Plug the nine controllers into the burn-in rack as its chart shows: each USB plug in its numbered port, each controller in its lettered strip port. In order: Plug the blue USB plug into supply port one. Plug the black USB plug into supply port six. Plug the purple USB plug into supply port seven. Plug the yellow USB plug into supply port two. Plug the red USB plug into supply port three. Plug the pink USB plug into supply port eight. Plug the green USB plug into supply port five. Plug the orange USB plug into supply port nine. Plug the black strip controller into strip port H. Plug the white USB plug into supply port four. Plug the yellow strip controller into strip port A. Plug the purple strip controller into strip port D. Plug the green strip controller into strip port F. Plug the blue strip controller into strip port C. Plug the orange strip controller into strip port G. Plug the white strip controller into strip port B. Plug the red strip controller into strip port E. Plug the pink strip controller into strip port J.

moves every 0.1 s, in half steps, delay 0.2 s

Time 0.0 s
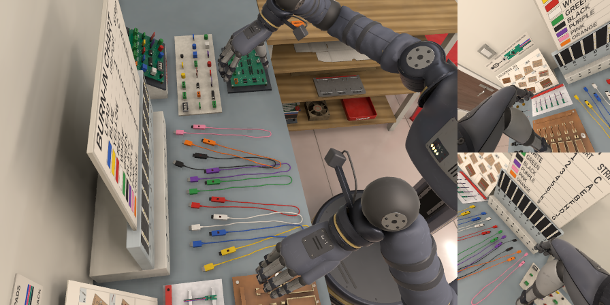C558 R516676424500600500407500464096t515488623i521606624m504606625r487607622l472604602e578675484 L532660294500600500593500536096t515512623i521394624m504394625r487393622l472396602e600670270

hold
Lm500502500
Li498500500m500519499r500511501l500502501
Li496500500m500544485r500542494l502524507
Li495500500m501554462r502563467l506554496
Lm502539457r503549448l507560468
Li498500500m502516470l505537455
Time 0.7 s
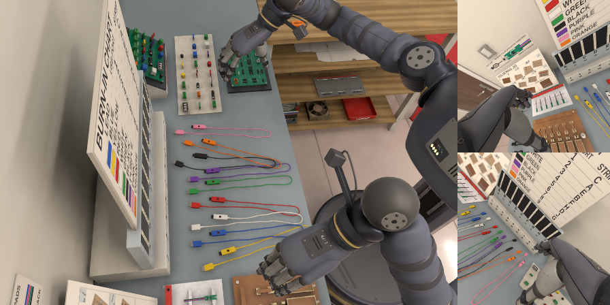C558 R516676424500600500407500463096t515488623i521606624m504606625r487607622l472604602e578675484 L532660294500600500593500536080t515512623i517394624m505440608r488439612l474425609e600670270

Lm501504488l501510466
Lm500501494
Lm500500496r500500498l500498495
Rm500498500 Lr500499496l501499497
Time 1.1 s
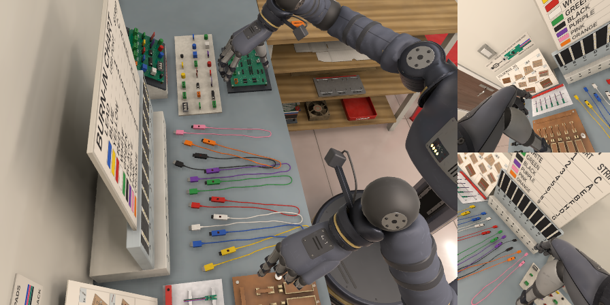C558 R516676424500600500407500463096t515488623i521606624m504606625r487607622l472604602e578675484 L532660294500600500593500536072t515512623i515395624m506456576r490460570l478462562e600670270

Ri498500500m500481499r500489501l500498501
Ri496500500m500456485r500458494l502476507 Lr500500498l500500499
Ri495500500m502446462r502437467l506446496 Lr500500499
Rm502461457r503451448l507440468
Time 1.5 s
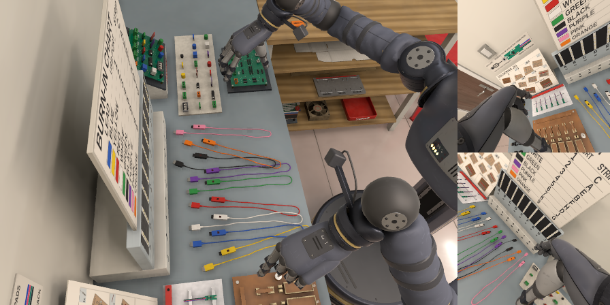C558 R516676424500600500407500463085t515488623i518605624m504570616r487575619l473588608e578675484 L532660294500600500593500536072t515512623i515394624m506456575r490460567l479461560e600670270

Ri498500500m502484470r502479458l505463455
Rl501490466
Rm500499494
Rm500500496r500500498l500502495
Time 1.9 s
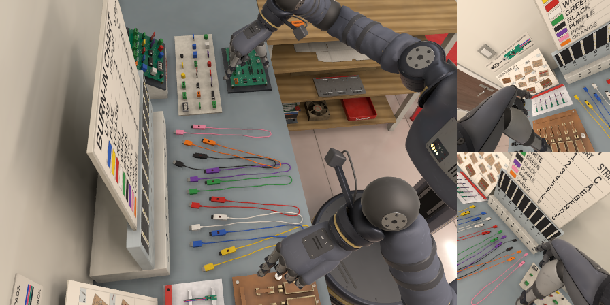C558 R516676424500600500407500464072t515488623i515605624m506544579r490540571l479538566e578675484 L532660294500600500593500536072t515512623i515394624m506456575r490460566l479461560e600670270

R500494500r500500498l500501497 L500494500
R500482500r500500498l501500498e500482500 L500482500e500482500
R500468500r500500498e502466502 L500466500e500466500
R502454500r500500498e500456500 L502454500e500456500
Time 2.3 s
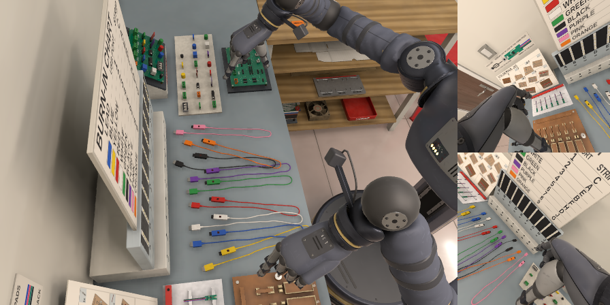C558 R515673424500600500407500463072t515488623i515606624m506544575r490539568l479539560e578674483 L532657294500600500593500536072t515512623i515394624m506456575r490460566l479461560e600668270

R502444500e493456495 L502446500e498450502
R500450500r500501499e495458497 L500452500e498454500
R500462500e500462500 L500462500e500462500
R500464500e500464500 L500464500e500464500
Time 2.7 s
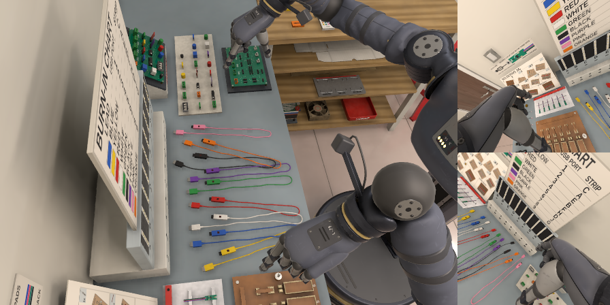C558 R516662424500600500407500463072t515488623i515606624m506544575r490540567l479539560e577664483 L532647294500600500593500536072t515512623i515394624m506456575r490460566l479461560e599658270

R500464500e500464500 L500464500e500464500
R502464500e500464500 L502464500e500464500
R502470500e505464503 L502470500e502468498
R500482500e509468507 L500482500e504478497
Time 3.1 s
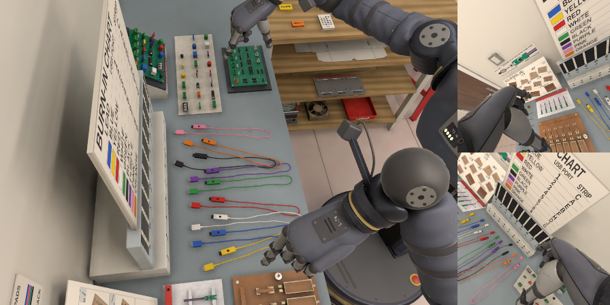C558 R516655424500600500407500463072t515488623i515606624m506544575r490540567l479539560e577657483 L532639294500600500593500536072t515512623i515394624m506456575r490460566l479461560e599650270

hold
hold
hold
hold
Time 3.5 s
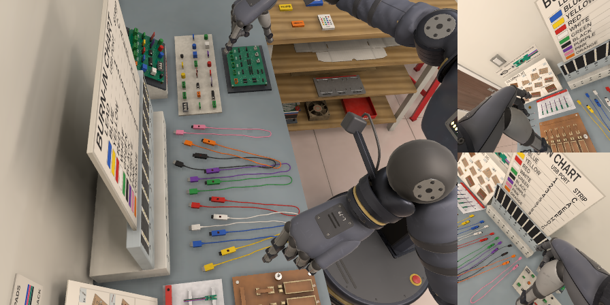C558 R516653424500600500407500464072t515488623i515606624m506544575r490540567l479539560e578653484 L532638294500600500593500536072t515512623i515394624m506456575r490460566l479461560e600647270

hold
R502498498
R503500494496500499500
R506504483491500495500
R511508474487502492500e500500500
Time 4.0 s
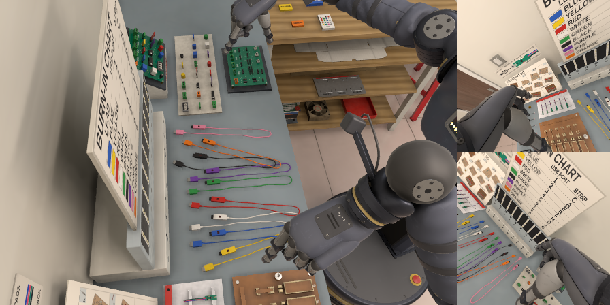C558 R516653424500600500407500463072t515488623i515606624m506544575r490540567l479539560e578653483 L532638294500600500593500536072t515512623i515394624m506456575r490460566l479461560e600647270

R513510464482504488500e503498504
R520512453476504485500e500498500
R525514444471506480500e500502500
R532514437466508474500e502500502
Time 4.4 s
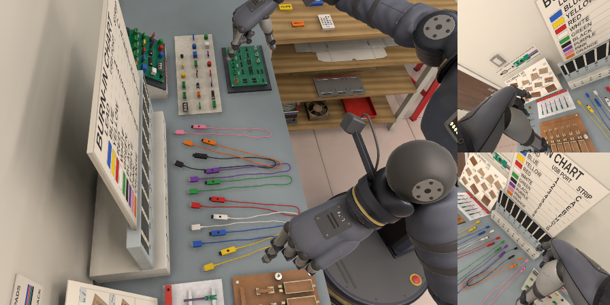C558 R518655417507599488406503465072t515488623i515606624m506544575r490540567l479539560e578653483 L532638294500600500593500536072t515512623i515394624m506456575r490460566l479461560e600647270

R537512430461510467500e502500502
R544510425458512459500e502502502
R550506422457516453500e502502502
R554502424456518444500e502502502
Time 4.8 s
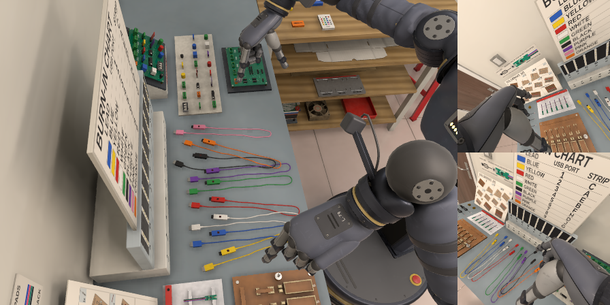C558 R528658399529586458406516470072t515488623i515606624m506544575r490540566l479539560e578653484 L532638294500600500593500536072t515512623i515394624m506456575r490460566l479461560e600647270

R556496426454522434500e505502503
R557488428455526425500e505502503
R553484432458528417500e505500503
R548478439461530407500e502500500
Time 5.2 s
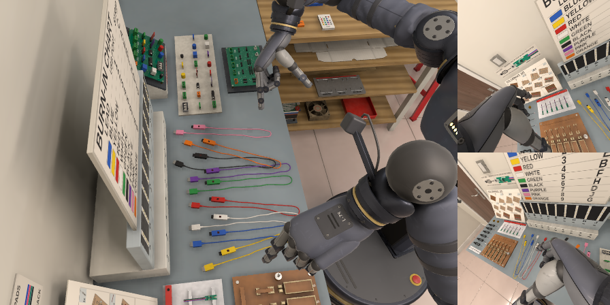C558 R540656381551547428417550474072t515488623i515606624m506544575r490540567l479539560e579654484 L532638294500600500593500536072t515512623i515394624m506456575r490460566l479461560e600647270

R539476444466530398500e502504502
R528476452469532391500e502502500
R517480459474532385500e505502503
R505488467479532378500e504504501
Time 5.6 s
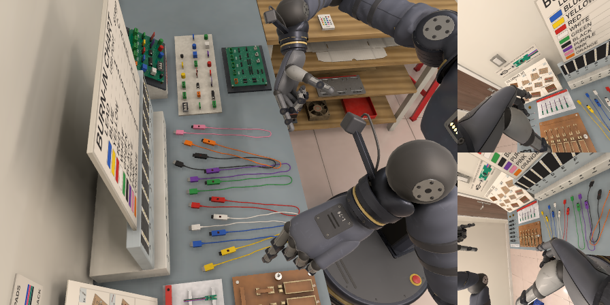C558 R548648368544486411465588469072t515488623i515606624m506544575r490540567l479539560e579654484 L532638294500600500593500536072t515512623i515394624m506456575r490460566l479461560e600647270

R494496473482530371500e505502503
R484502474482530369500e502506500
R468504476479530380500e497510496
R455508478476530402500e493514493
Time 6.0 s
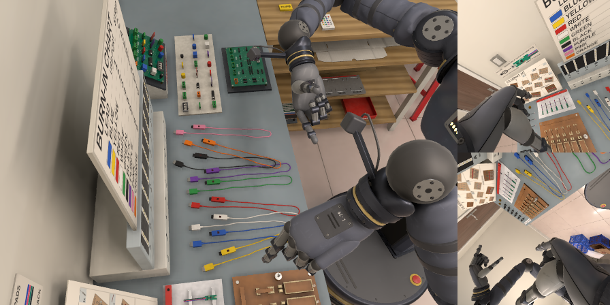C558 R546646362498455411533584457072t515488623i515606624m506544575r490540567l479539560e580655484 L532638294500600500593500536072t515512623i515394624m506456575r490460566l479461560e600647270

R443516482479532422500e488516486
R439534484484534431500e488516488
R444552488493534434500e488516488
R454568492501532435500e488512486
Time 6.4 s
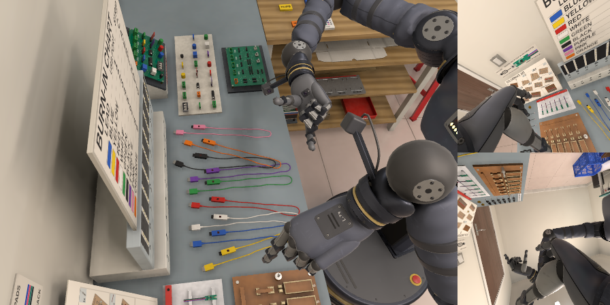C558 R534649358447460425565538434072t515488623i515606624m506544575r490540567l479539560e577658482 L532638294500600500593500536072t515512623i515394624m506456575r490460566l479461560e600647270

R467580495506528439500
R479588497510524442500
R492592497514520443500e490512487
R502590500517518449500e490510487
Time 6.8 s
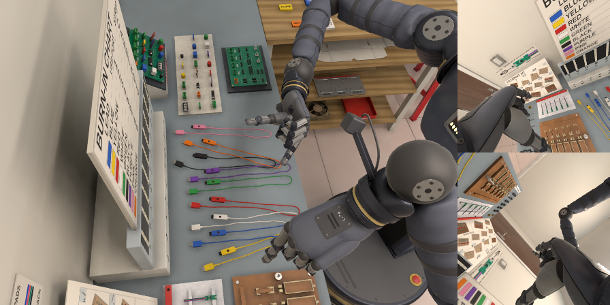C558 R523669357418499442557506418072t515488623i515606624m506544575r490540567l479539560e575661479 L532638294500600500593500536072t515512623i515394624m506456575r490460566l479461560e600647270

R512588502518514453500e492510489
R519578503516510457500e493506491
R523568505517508463500e493504491
R525556505516506470500e495506493
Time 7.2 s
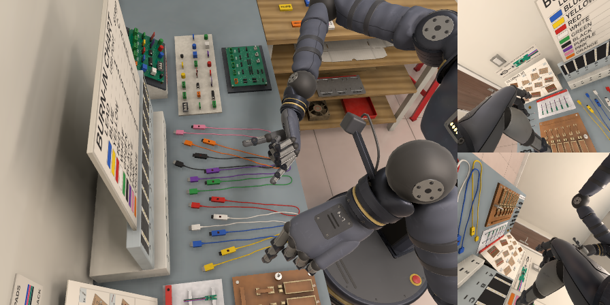C558 R525689358419535453549497413072t515488623i515606624m506544575r490540567l479539560e573663477 L532638294500600500593500536072t515512623i515394624m506456575r490460566l479461560e600647270

R525546503513504474500
R519536503509502481500
R512522502507500489500
R506510501503500494500
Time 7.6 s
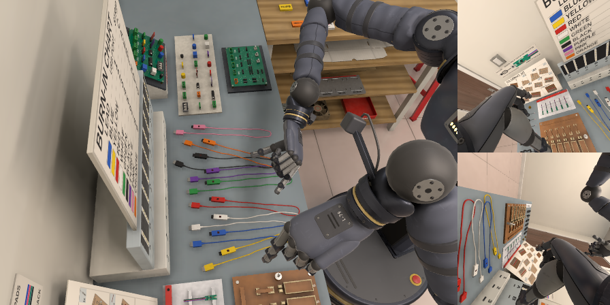C558 R530700359426553460545496411072t515488623i515606624m506544575r490540567l479539560e572664475 L532638294500600500593500536072t515512623i515394624m506456575r490460566l479461560e600647270

R504504501
hold
hold
L506512501490512503500t500498500i500501500e513502480
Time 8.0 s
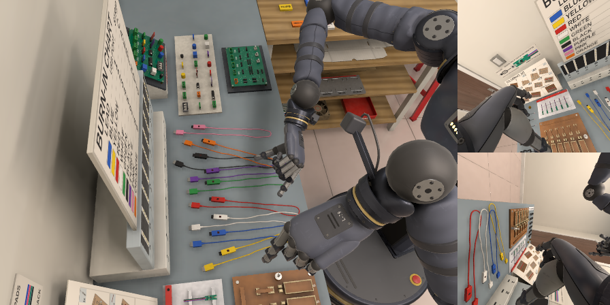C558 R531702359428557461545496411072t515488623i515606624m506544575r490540567l479539560e572664475 L532638294500600500593500536072t515512623i515394624m506456575r490460566l479461560e600647270

L515524504483524508500t500490502i500509502e532504455
L521536505479530509500t500487501i500512501e546504441
L525544505479530509500t500486501i500515501e547506445
L527552504479530507500t500489500i500512500e542520456
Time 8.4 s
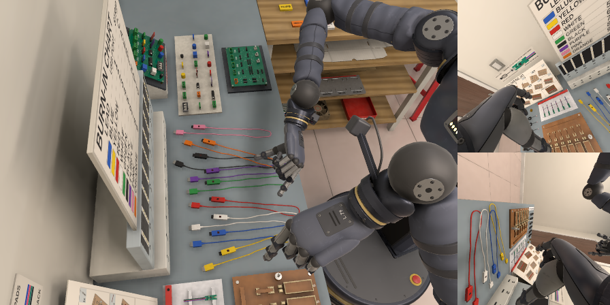C558 R531702359428557461545496411072t515488623i515606624m506544575r490540567l479539560e572664475 L534642294494599489597508522059t515503625i515403625m506456575r490460566l479461560e605648262

L525554507481530507500t500489500i500512500
L525554509481530509500t500488500i500512500
L527556506479530509500t500489500i500512500
L529554504479530509500t500490500i500512500
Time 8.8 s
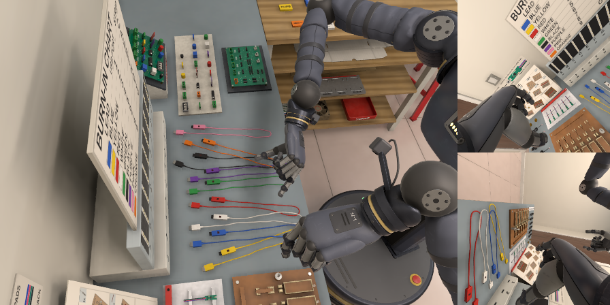C558 R531702359428557461545496411072t515488623i515606624m506544575r490540567l479539560e572664475 L539652295486596478599515501039t515490625i515418625m506456575r490460566l479461560e614654253

L529554504481530509500t500491500i500511500
L529556506479528509500t500491500i500505500e548542479
L527556506479528507500t500500499e548540481
L527556506479530507500t501493498i501510498m500500498r500500499l500500499
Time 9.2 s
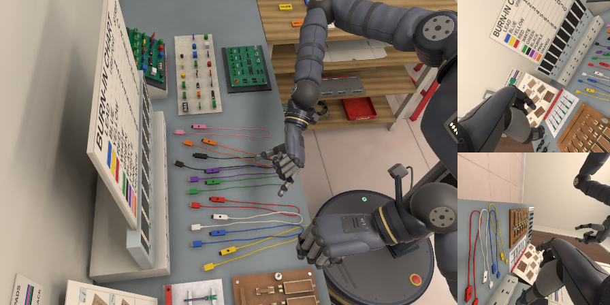C558 R531702359428557461545496411072t515488623i515606624m506544575r490540567l479539560e572664475 L544664295473591467595520476019t515478625i515432626m506456575r490460566l479461560e625663248

R500500500 L529556504479530509500t500497500i500502500m500500499r499500500l501500500
L529556504479530509500t500494500i500505499r500500499
L529556504481528509500t500487497i501511496m500500498r500500497l500500498
L529556504481528509500t499500500i499498500m500500501r500500501l500501500
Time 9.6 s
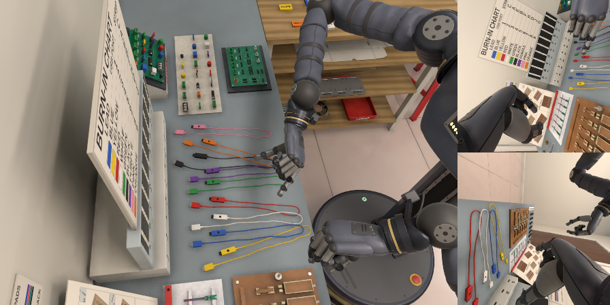C558 R531702359428557461545496411072t515488623i515606624m506544575r490540567l479539560e572664475 L550677296457581460584520450010t516472624i516437625m506456573r490460566l479461560e637669243

L529558504479530509500r500500501l500500501
L527556502479530507500
L527556502479530507500
L527554502479530509500
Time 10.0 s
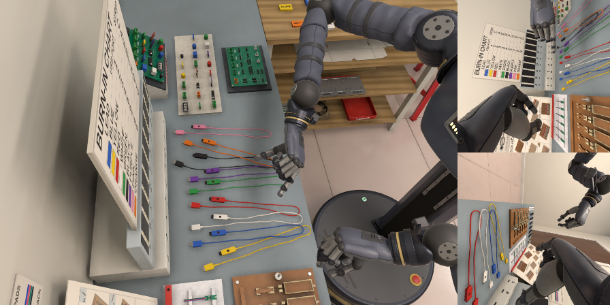C558 R531702359428557461545496411072t515488623i515606624m506544575r490540567l479539560e572664475 L555688297445573459572516432009t515470624i515437625m506456574r490460566l479461560e650672239

L525550503479530509500
L520542501479530509500
L516532500481526509500
L510518499488516504500
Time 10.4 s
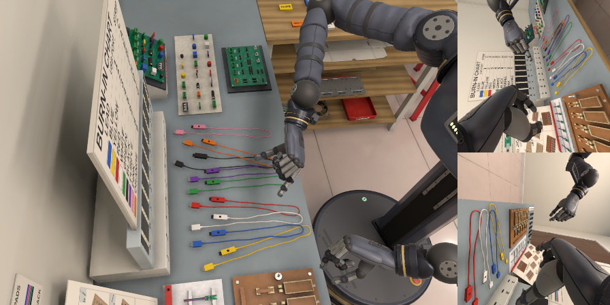C558 R531702359428557461545496411072t515488623i515606624m506544575r490540567l479539560e572664475 L560699298431562462554508416011t515472624i515436625m506456574r490460566l479461560e661672237

hold
hold
hold
B503500496
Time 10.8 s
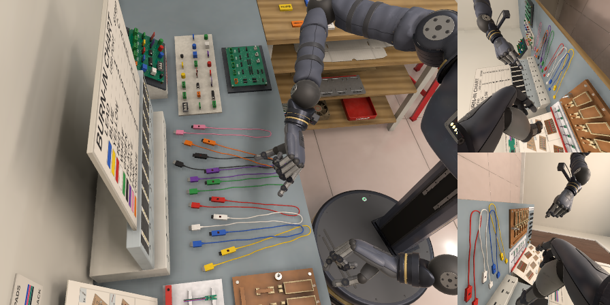C558 R531702359428557461545496411072t515488623i515606624m506544575r490540567l479539560e572664475 L562702298426557465545503411011t515472624i515436625m506456574r490460566l479461560e664671237

B513500484
B527499466
R492504501 L490504501 B539498450
B548497440
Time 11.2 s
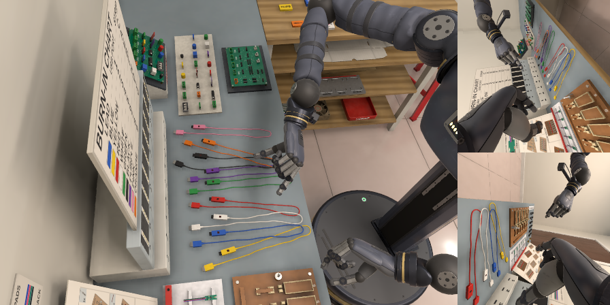C558 R528701362426557463542496409072t515488623i515606624m506544575r490540567l479539560e572664478 L557701300425557467542504409011t515472624i515436625m506456574r490460566l479461560e652671235

R492504503 L492504503500502500500 B552497436
L500500502 B552497436
L504498501500500500500 B548497440
B540498450
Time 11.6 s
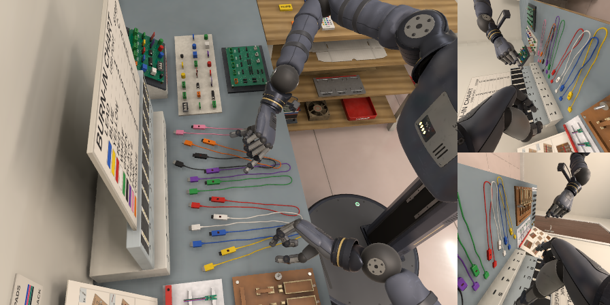C558 R505702385421557479522496403072t515488623i515606624m506544575r490540567l479539560e573664488 L520702318420557484522504402011t515472624i515436625m506456574r490460566l479461560e605671234

B528499466
B514500484
R507494495 L509496495
hold
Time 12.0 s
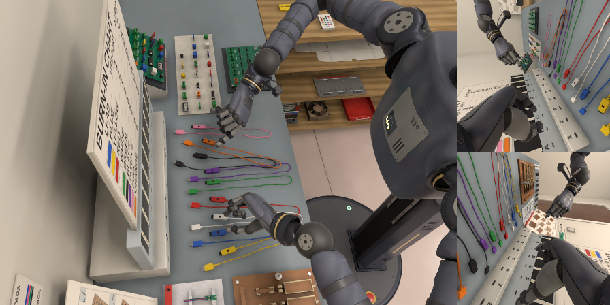C558 R494703399419558488512496401072t515488623i515606624m506544575r490540567l479539560e574664493 L502702330419558493511503401011t515472624i515436625m506456574r490460566l479461560e578671238

hold
hold
hold
hold
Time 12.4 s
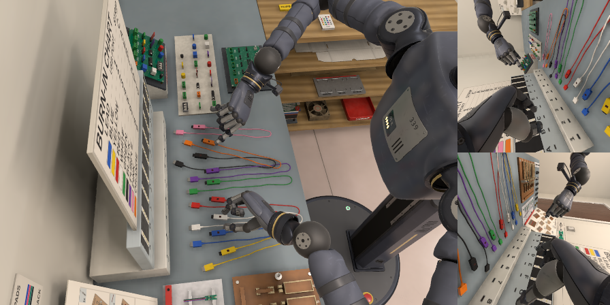C558 R495702398419557488512496401072t515488623i515606624m506544575r490540567l479539560e574664493 L504702330418557493511504401011t515472624i515436625m506456574r490460566l479461560e578671237

hold
hold
hold
R481516495500512500500t500502500i500499500 L486516500
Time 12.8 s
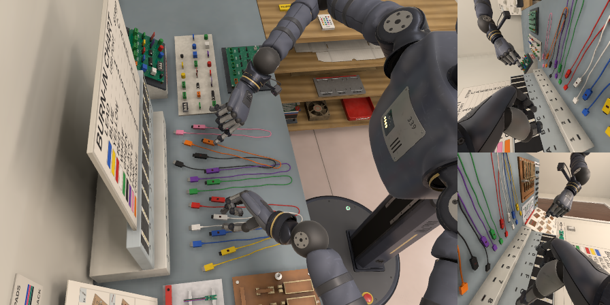C558 R495702398419557488512496401072t515488623i515606624m506544575r490540567l479539560e574664493 L504702330418557493511504401011t515472624i515436625m506456574r490460566l479461560e578671237

R460532487500524500500t500510502i500491502 L473534498
R440548478500528500500t500513501i500488501 L459552494
R428558476500528500500t500514501i500485501 L449564493500498500500
R424566474500528500500t500511500i500488500 L447572493
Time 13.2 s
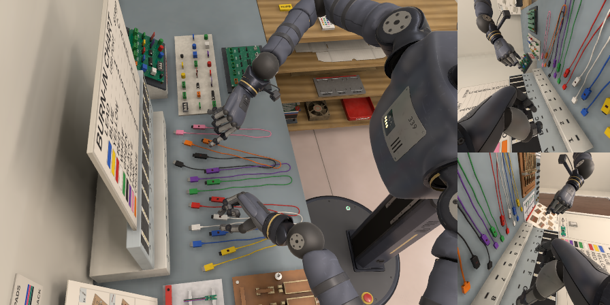C558 R488708396418557499498496400059t515497625i515597625m506544575r490540566l479539560e570675487 L498708329418557493511503401011t515472624i515436625m506456574r490460566l479461560e577674239

R426570476500528500500t500511500i500488500 L451576495
R438578478500528500500t500512500i500488500 L463578495
R455582482500526502500t500511500i500488500 L477580497
R478574489502522502500t500510500i500488500 L492566499
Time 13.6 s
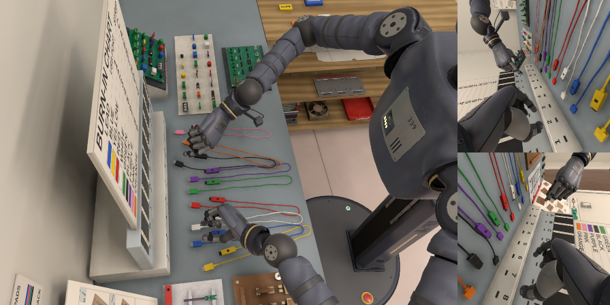C558 R472723392420558516478496403035t515512625i515580625m506544575r490540566l479539560e564692470 L488725328419558492512503401011t515472624i515436625m506456574r490460566l479461560e574681245

R495558495502516502500t500509500i500489500 L500548500
R502534500500510500500t500509500i500495500 L502524500
Rt500500499 L500508500
R498500500t501507498i501490498m500500499r500500498l500501499
